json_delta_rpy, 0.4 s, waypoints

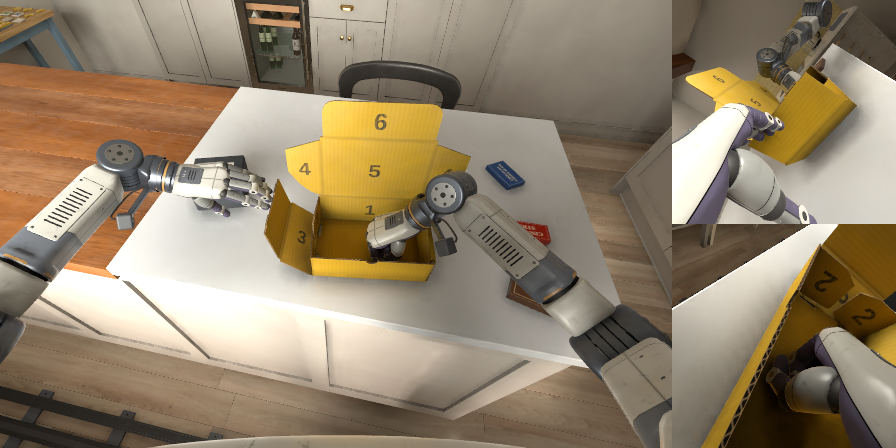R 488 -104 -7, -5 -5 -100, 7 100 -5, 0, tips 34 65 101, 21 42 63, 5 40 64, -10 38 59, -22 38 55. L 554 188 95, 17 -53 -83, 19 85 -50, 96, tips 15 12 123, 21 -104 125, 4 -106 125, -12 -106 122, -28 -102 103. Base. Head 0 52. Camera 122 0 593, 62 0 -79, 0 -100 0

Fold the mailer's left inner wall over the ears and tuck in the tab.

{"right": {"position": {"x": -2.1, "y": -2.2, "z": -10.4}, "rotation": {"roll": -1.3, "pitch": 0.8, "yaw": 0.3}, "thumb": {"thumb_x": 0.2, "thumb_y": -10.7, "thumb_z": 10.0}, "index": {"index_x": 0.0, "index_y": -0.2, "index_z": 0.0}, "middle": {"middle_x": 0.0, "middle_y": -0.1, "middle_z": 0.0}, "ring": {"ring_x": 0.5, "ring_y": -0.7, "ring_z": 0.1}, "little": {"little_x": 0.3, "little_y": -0.7, "little_z": 0.1}}, "left": {"position": {"x": 0.0, "y": -20.0, "z": 5.0}, "rotation": {"roll": -0.1, "pitch": 0.4, "yaw": 0.0}, "thumb": {"thumb_x": 0.2, "thumb_y": -3.1, "thumb_z": 1.2}, "index": {"index_x": 0.0, "index_y": 1.0, "index_z": 0.0}, "middle": {"middle_x": -0.3, "middle_y": 0.6, "middle_z": 0.2}, "ring": {"ring_x": 0.0, "ring_y": 2.5, "ring_z": -0.1}, "little": {"little_x": -0.2, "little_y": 0.0, "little_z": -0.5}}, "base": {"forward": 0.2, "left": 0.6, "turn_left": 0.0}}
